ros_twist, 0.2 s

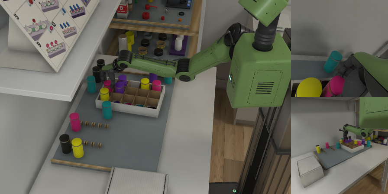R 619 -420 101, 8 6 -100, 64 -77 1, 37, tips 15 18 124, 24 71 126, 7 70 125, -10 42 56. Base. Camera 496 1047 1293, -3 -75 -66, -100 4 0

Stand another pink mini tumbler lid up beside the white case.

twist: {linear: {x: 0.001, y: -0.001, z: 0.005}, angular: {x: 0.00, y: 0.00, z: 0.00}}
gripper: {position: 0.023}
thumb: {thumb_x: -0.004, thumb_y: -0.050, thumb_z: 0.009}
index: {index_x: 0.005, index_y: 0.022, index_z: 0.006}
middle: {middle_x: 0.001, middle_y: 0.025, middle_z: 0.010}
ring: {ring_x: 0.000, ring_y: 0.007, ring_z: -0.004}
cmd_vel: {linear: {x: 0.000, y: 0.000}, angular: {z: 0.00}}
